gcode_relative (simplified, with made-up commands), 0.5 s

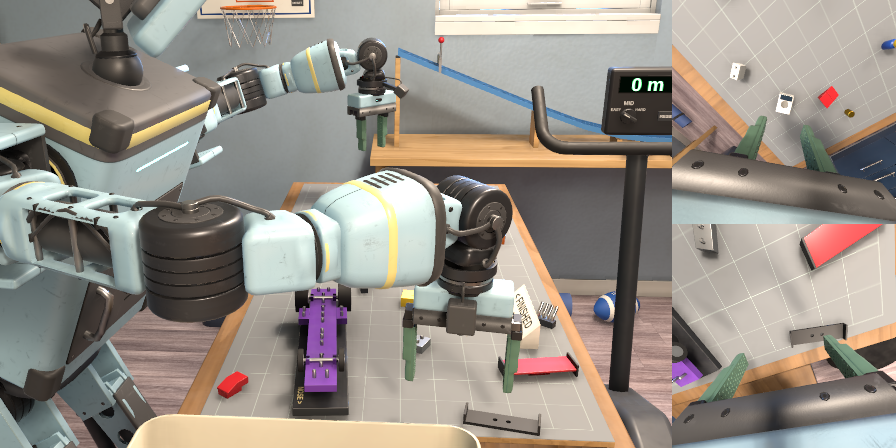R 609 -185 68, -1 0 -100, 100 -1 -1, 106. L 353 674 143, 0 0 -100, -65 -76 0, 48. Base. Camera 632 -934 528, -21 92 -34, 98 22 -1

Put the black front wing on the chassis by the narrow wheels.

T1 G91 G1 X45.6 Y-6.8 Z-18.8 A-0.1 B0.1 C-3.2 S105.7
